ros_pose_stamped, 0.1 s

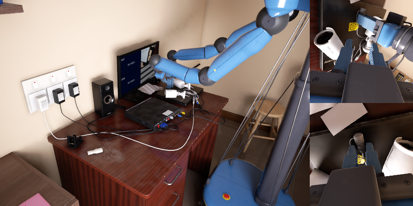R 664 -72 49, 2 0 -100, 0 -100 0, 20. L 637 37 152, 7 -70 -71, 7 -70 71, 35. Base. Camera -55 1230 708, 48 -74 -48, -83 -56 3
right_pose: {position: {x: 0.6637, y: -0.0718, z: 0.0493}, orientation: {x: 1.000, y: -0.001, z: 0.009, w: 0.002}}
right_gripper: {position: 0.0201}
left_pose: {position: {x: 0.6370, y: 0.0372, z: 0.1516}, orientation: {x: 0.922, y: 0.045, z: 0.021, w: 0.383}}
left_gripper: {position: 0.0345}
base: {forward: 0.0000, left: 0.0000, turn_left: 0.000}

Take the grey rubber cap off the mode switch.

right_pose: {position: {x: 0.6644, y: -0.0717, z: 0.0388}, orientation: {x: 1.000, y: -0.002, z: 0.010, w: 0.001}}
base: {forward: 0.0001, left: 0.0000, turn_left: 0.000}
